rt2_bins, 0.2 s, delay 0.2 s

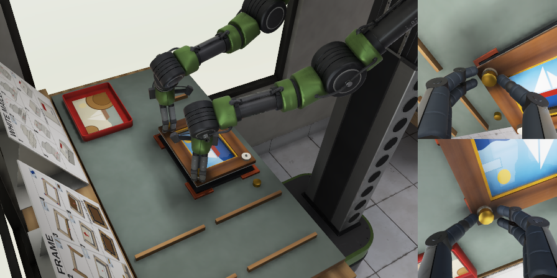R 618 -183 958, 4 15 -99, 23 96 16, 31, tips 0 -25 145, 12 24 146, -12 23 146. L 619 35 958, 9 12 -99, -58 -80 -15, 31, tips 0 24 146, 12 -24 147, -12 -23 147. Base. Camera 1028 716 1886, -38 -60 -71, -87 49 5

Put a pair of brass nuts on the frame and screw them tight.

0 128 129 129 128 128 219 191 128 128 128 128 128 128 128 128 128 128 128 128 127 129 219 193 128 128 128 128 128 128 128 128 128 128 128 128
